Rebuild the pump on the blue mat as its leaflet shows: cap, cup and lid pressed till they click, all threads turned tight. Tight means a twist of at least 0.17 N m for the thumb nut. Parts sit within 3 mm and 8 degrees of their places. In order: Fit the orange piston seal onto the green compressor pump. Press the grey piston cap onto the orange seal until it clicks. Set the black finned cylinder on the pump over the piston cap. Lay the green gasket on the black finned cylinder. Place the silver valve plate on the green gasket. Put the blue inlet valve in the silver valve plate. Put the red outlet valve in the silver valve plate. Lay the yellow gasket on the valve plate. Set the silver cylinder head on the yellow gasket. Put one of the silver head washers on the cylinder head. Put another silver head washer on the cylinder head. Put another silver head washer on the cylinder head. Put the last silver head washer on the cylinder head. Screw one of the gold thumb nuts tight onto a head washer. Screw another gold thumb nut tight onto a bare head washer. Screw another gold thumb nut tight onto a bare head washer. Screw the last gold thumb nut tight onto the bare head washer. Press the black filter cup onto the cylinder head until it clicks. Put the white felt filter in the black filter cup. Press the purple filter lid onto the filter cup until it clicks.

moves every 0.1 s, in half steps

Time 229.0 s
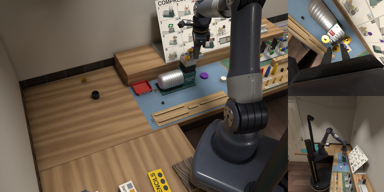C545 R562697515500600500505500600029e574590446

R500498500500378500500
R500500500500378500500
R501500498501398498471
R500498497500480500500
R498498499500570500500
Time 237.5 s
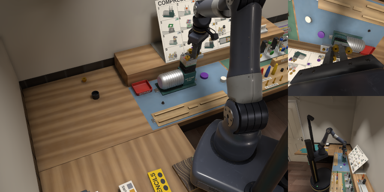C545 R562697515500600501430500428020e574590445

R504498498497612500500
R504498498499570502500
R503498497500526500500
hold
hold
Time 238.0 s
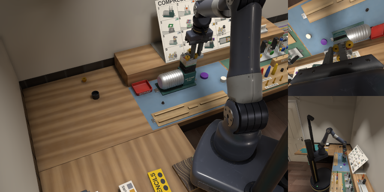C545 R562697515500600501407500464020e574590445

R503498497500498500510
R503498497500498500509
R501498498
hold
R500500500498492499500
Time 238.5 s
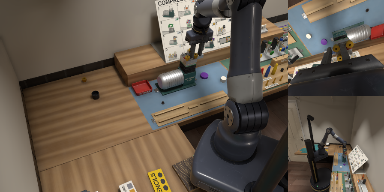C545 R563697515500600500407500463029e574590445

R501498498500450500500
R501498498500404500500
R501498498501384498500
R498500499501380498500
R498500499500380500500
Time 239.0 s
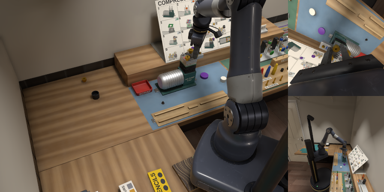C545 R562697515500600500473500404029e574590445

R500500500500380500500
R501498498502380501500
R501498498502378501500
R501500498501380498500
R500500500501380498500
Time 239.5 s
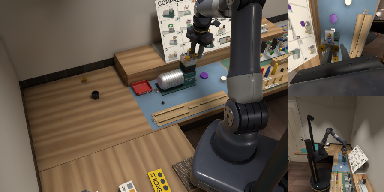C545 R563697515500600500575500434029e574590445

R498500499500378500500
R500498500500380500500
R501498498501382498500
R501498498501380498500
R500500497500380500500
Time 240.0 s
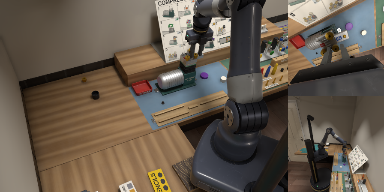C545 R563697515500600500592500539029e574590445

R500500500500380500500
R500500500501380498500
R501498498501380498500
R500498497500378500500
R501500498500378500500
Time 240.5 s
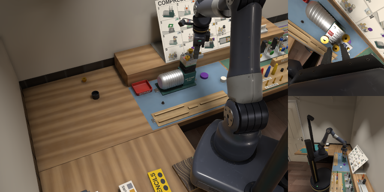C545 R562697514500600500516500599029e574590446

R500500500502380501500
R500498500502382501500
R501498498501378498500
R501500498501380498500
R498500499501382498500
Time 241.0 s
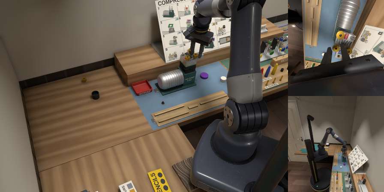C545 R563697515500600500418500557029e574590446

R500500500500388500471
R501498498500430500500
R501498498502476501500
hold
R501498498500500500500
hold
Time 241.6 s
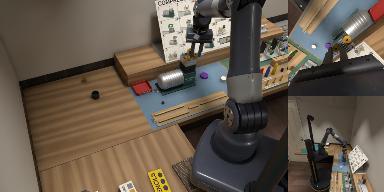C545 R562697515500600500400500506022e574590446

hold
R501498498500550500500
R501498498500600500500
R501498498499620502500
R501498498499620502500
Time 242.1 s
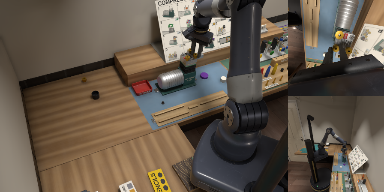C545 R562697515500600500428500569022e574590446

R501498498499620502500
R501498498500620500500
R501498498500620500500
R500498500499622502500
R500498500499620502500
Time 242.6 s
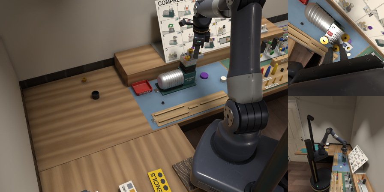C545 R563697514500600500531500595022e574590445

R500498500499620502500
R500498500499622502500
R500498500499620502500
R500498500499620502500
R502498501499620502500
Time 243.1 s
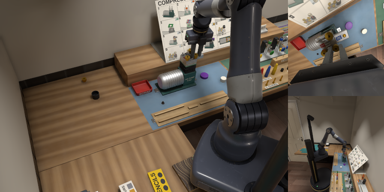C545 R562697514500600500599500513022e574590445

R502498501499620502500
R502498501499622502500
R502498501500620500500
R501498498500622500500
R501498498500622500500
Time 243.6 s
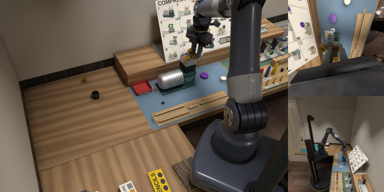C545 R562697515500600500564500423021e574590446

R501498498499622502500
R500498500499622502500
R500498500500624500500
R500498500500622500500
R500498500500620500500
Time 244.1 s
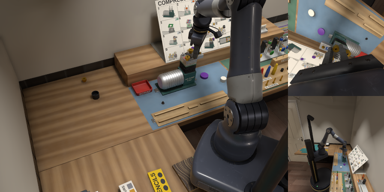C545 R563697514500600500459500409023e574590446

R500498500500622500500
R500498500500614500510
R502500501500570500509
R500500500500528500500
hold
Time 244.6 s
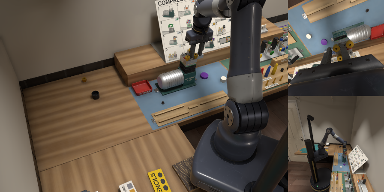C545 R562697515500600500407500464030e574590446

hold
hold
R501480498
R497458497500496500500
R479446491500480500500
R459448484500460500507
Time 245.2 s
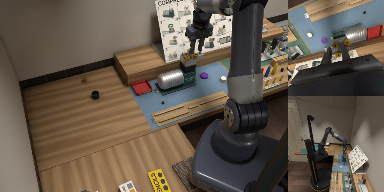C545 R561690514500600500409500458030e574588442

R437472477500440500500
R422498472500426500500
R414514469500418500500
R416520470500418500500
R416524470500420500500
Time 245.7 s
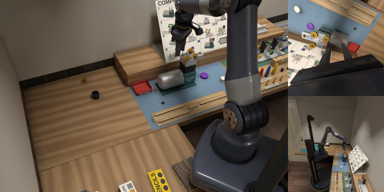C545 R542688508500600500449500414037e566587439

R414526469500418500500
R416524470500418503500
R414524469500418503500
R416526470500420500500
R414526469500418500500
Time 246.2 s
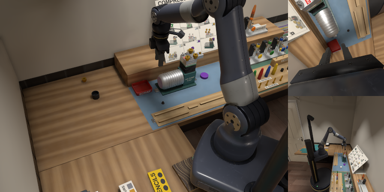C545 R517696499500600500531500405037e555591440

R416526470499418502500
R416526470499418502500
R418526471502420501500
R416526470502418501500
R416526470499418502500
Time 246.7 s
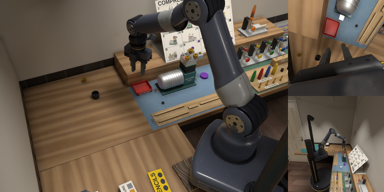C545 R493704492500600500588500453037e542597441

R416526470499418502500
R419526470502418501500
R417528469502418501500
R414528469500418500500
R416526470499418502500
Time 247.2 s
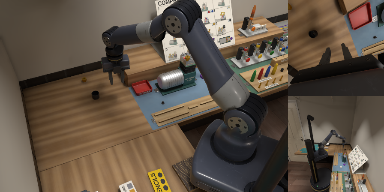C545 R470711484501600500596499528037e527607440

R419526470499420502500
R426524473502426501500
R444518480502444501500
R465510487499464502500
R482504493499482502500
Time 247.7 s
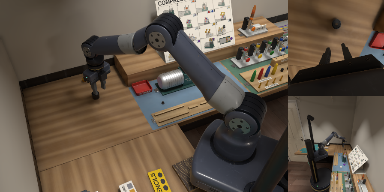C545 R452717478501600500564500577037e516618439

hold
hold
hold
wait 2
R503498503
hold
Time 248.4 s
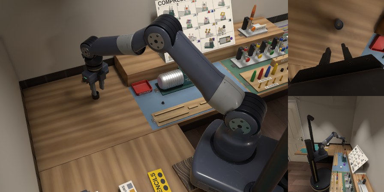C545 R451718478500600500562500578037e516619439

hold
hold
B503497500
B510489500
B521478500
B531468499
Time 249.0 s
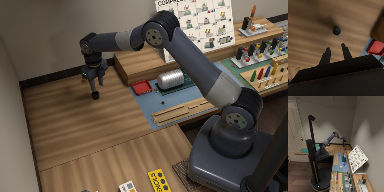C545 R450717483500600500562500578037e514619445

B537462499
B539460499
B537463500
B531469500
B521478499
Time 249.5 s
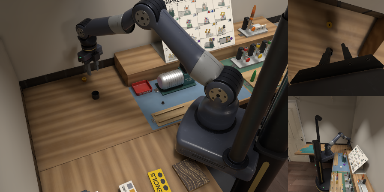C545 R442718513500600499562500578037e506619472

B511489499
hold
hold
hold
R502500501
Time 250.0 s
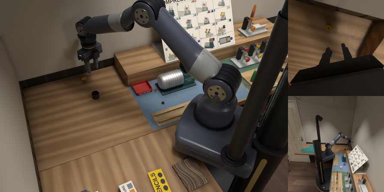C545 R441718515500600500562500578037e505618476

hold
hold
R496504502500486500500
R488512506500468500500
R480522509500450500500
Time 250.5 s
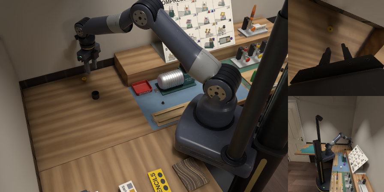C545 R440719515500600500553500585037e504621477

R471528513502436501500
R469532513502428501500
R469532513500428500500
R469530513500428500500
R470528512500432503500
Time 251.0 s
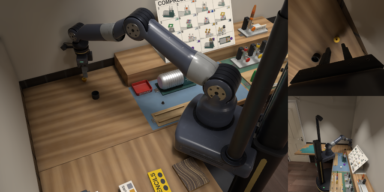C545 R430728520501600500485500599037e498634479

R477522509500446503500
R485516506502464501500
R493508502500480500500
R500502500500494500500
hold
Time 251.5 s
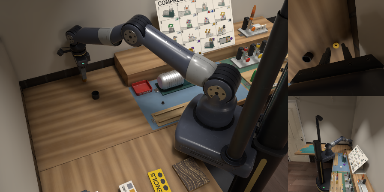C545 R427732521500600500463500593037e495642481

hold
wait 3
R502512501
R502528501
R503532500
R503528500
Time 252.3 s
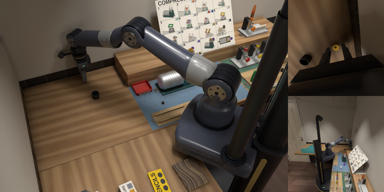C545 R427736521500600500463500593037e495644481

R501514498
R501504498
hold
R503498500500500500463
hold
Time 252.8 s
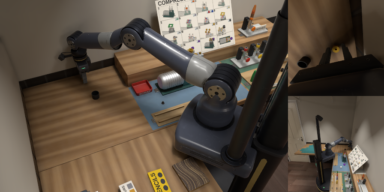C545 R427739521500600500463500593033e494646481

hold
hold
hold
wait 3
R503478500
R507456501502498501500
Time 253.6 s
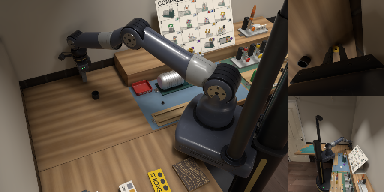C545 R427737521500600500463500593020e495645481

R526438500502492501500
R551432501500486500500
R578434499498480499500
R595444500498474499500
R604448499500472500500
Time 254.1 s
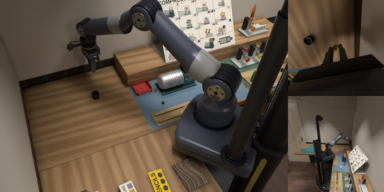C545 R440722521500600500452500588020e505622479

R604450499500472500500
R605450501501472498500
R605452501501472498500
R605452501500470500500
R605454501498470499500
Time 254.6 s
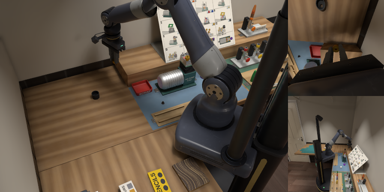C545 R468709520499600500430499572020e524600475

R605456501500470497500
R605458501501472498500
R608460500500470500500
R608464500500470500500
R608466500501470498500
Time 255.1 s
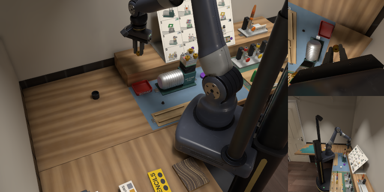C545 R499697521499600500412499547020e544587468

R608466500500470497500
R610468502500470497500
R610472502501470498500
R611472500500468500500
R611474500500468500500
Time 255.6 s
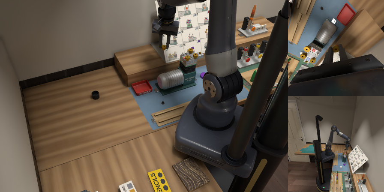C545 R529689520499600500402499520020e560581458

R605484501500470497500
R594496502500474497500
R560514502501484498500
R526530503501492498500
R509524502
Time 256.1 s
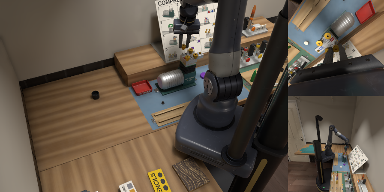C545 R548689520500600500400500501020e566579455

hold
hold
hold
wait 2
R497500500
hold
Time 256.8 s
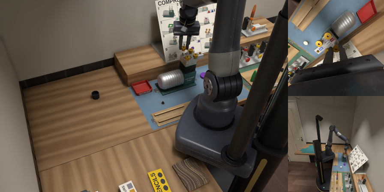C545 R548691520500600500400500500020e565580456

R497500500
hold
hold
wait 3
R501508498
R503516497
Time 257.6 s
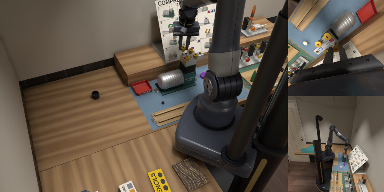C545 R548693520500600500400500500020e565580457

R503516497
R501512498
R500510500
R498510499
hold
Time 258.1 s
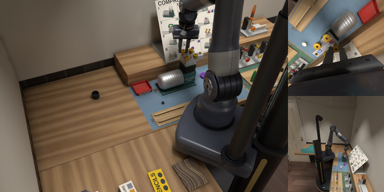C545 R548696520500600500400500500020e564580459

hold
hold
R500504500
R500510500500508500500
R500508500499550502500
R501504498499594502500
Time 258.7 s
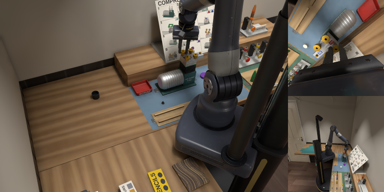C545 R548697520500600500401500515020e564580460

R501504498499616502500
R501504498499618502500
R501504498499620502500
R501504498499622502500
R501504498499620502500
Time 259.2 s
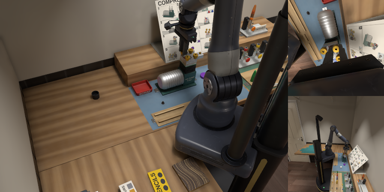C545 R548697520500600501458499591020e564580460

R501504498499620502500
R501504498497622500500
R501504498497620500500
R503504497499620502500
R503504497499620502500
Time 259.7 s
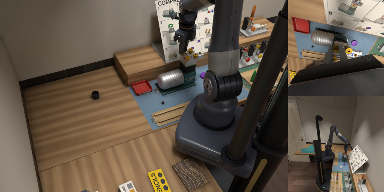C545 R548697520500600501563500578020e564580460

R501504496497622500500
R501504496497622500500
R501504496499620502500
R500504497499620502500
R500504497497620503500
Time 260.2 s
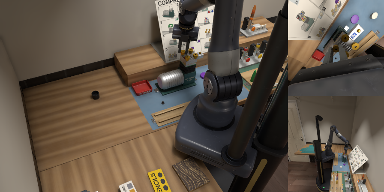C545 R548697520501600501594500467020e564580460

R500504497497620503500
R500504497499622502500
R500504497499622502500
R500504497499622502500
R500504497499620502500
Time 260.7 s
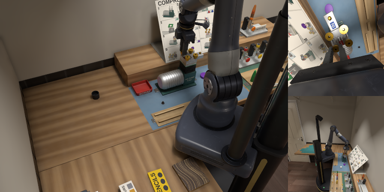C545 R548697520500600500523500403020e564580460

R500504497499622502500
R500504497499620502500
R500502497499620502500
R498502499499612502500
R498502499499572502500
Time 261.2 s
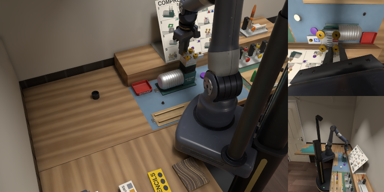C545 R548697520500600500417501444020e564580460

hold
hold
hold
R500502500500452500510
R500502500500402500509
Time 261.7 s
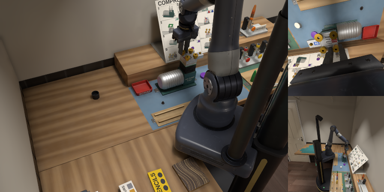C545 R548697520500600501418501442021e564580460

R498502499500380500500
R501500498500380500500
R501500498500380500500
R500500500500378500500
R500500500500378500500
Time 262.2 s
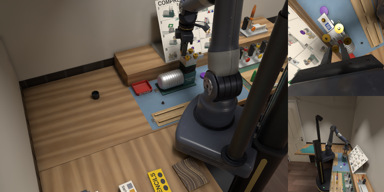C545 R548697520500600500516500401029e564581460

R500500500500378500500
R500500500500380500500
R500500500501380498500
R500500500501378498500
R501498498500380500500
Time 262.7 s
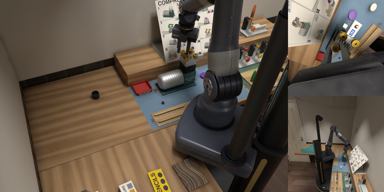C545 R548697520500600500593500462029e564581460

R501498498500382500500
R500500500500380500500
R500500500500380500500
R500500500500380500500
R500500500503380500500
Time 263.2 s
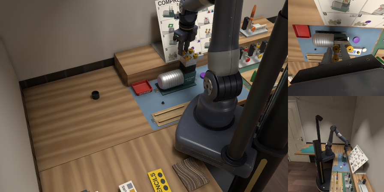C545 R548697520500600500566500575029e564581460

R500500500503380500500
R501500498501380498500
R500500500500380500500
R500500500500380500500
R500498500501380498500
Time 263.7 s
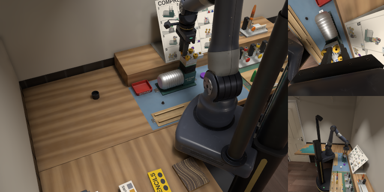C545 R548697520499600500461500592029e564581460

R501498498501380498500
R501500498500396500471
R500500500500480500500
R500500500500568500500
R500500500500610500500
